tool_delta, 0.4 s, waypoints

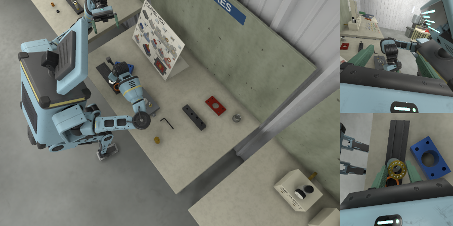R -408 1315 767, -45 84 30, 56 0 83, 48. L -382 1035 896, 27 7 -96, -96 -3 -27, 110. Base. Camera 1390, -4 93 36, 100 4 0

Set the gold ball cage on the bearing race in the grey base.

R379483397477500537490 L500500500 B500500500
